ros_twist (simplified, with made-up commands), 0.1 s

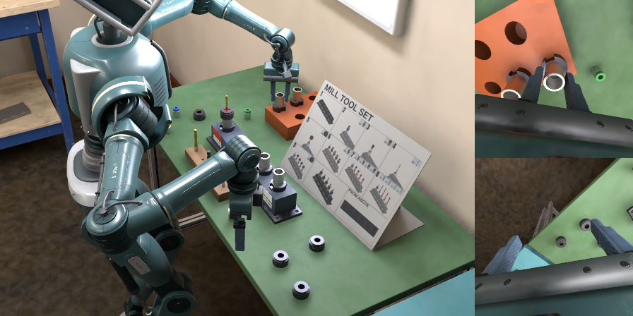R 261 -450 1030, 0 0 -100, 29 96 -1, 110. L 542 228 920, 0 1 -100, -95 31 0, 33. Base. Camera 35 -1441 2014, 17 77 -61, 98 -21 0

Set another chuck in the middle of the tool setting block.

right_twist: {linear: {x: 0.000, y: 0.000, z: 0.000}, angular: {x: 0.00, y: 0.00, z: 0.00}}
right_gripper: {position: 0.110}
left_twist: {linear: {x: 0.000, y: 0.000, z: 0.000}, angular: {x: 0.00, y: 0.00, z: 0.00}}
left_gripper: {position: 0.019}
cmd_vel: {linear: {x: 0.000, y: 0.000}, angular: {z: 0.00}}
